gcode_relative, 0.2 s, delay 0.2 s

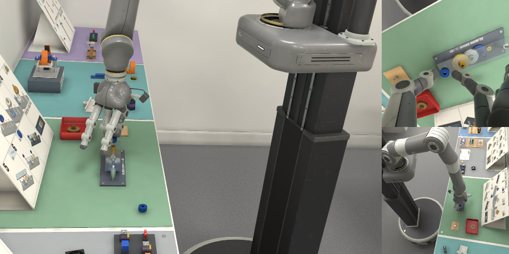R 480 -150 836, 0 0 -100, 60 80 0, 27, tips 0 -26 176, 30 124 157, 0 24 178, -30 124 157. Camera 749 1143 1502, -33 -84 -43, -94 33 10

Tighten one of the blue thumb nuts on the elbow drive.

G91 G1 X-0.4 Y0.9 Z-0.2 A0.0 B0.0 C14.1 S16.7
M100 (thumb) 0.0 1.3 0.8
M100 (index) 0.0 1.6 -0.8
M100 (middle) 0.0 1.8 0.8
M100 (ring) 0.0 1.5 -0.6
